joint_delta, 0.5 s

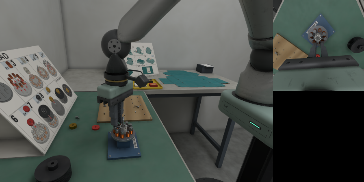R joints -20 42 -19 97 18 44 31, 583 64 881, 0 1 -100, 62 78 0, 14. Torso joints 530. Base. Camera 588 476 1133, -14 -93 -35, -99 14 4

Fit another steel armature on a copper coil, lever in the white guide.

R500485496504495511500505
